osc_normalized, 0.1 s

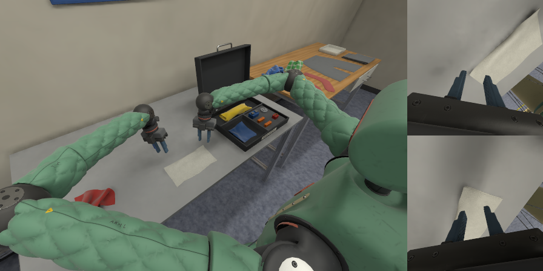R 655 -49 93, -17 11 -98, -84 -53 9, 36. L 722 166 93, -29 -14 -95, -79 -53 31, 36. Base. Camera 144 409 772, 54 -48 -69, -64 -77 4

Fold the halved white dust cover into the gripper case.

[-0.045, 0.017, 0.012, -0.007, -0.044, 0.102, 0.35, 0.000, -0.012, 0.013, 0.040, -0.003, 0.097, 0.35, 0.000, 0.000, 0.000]
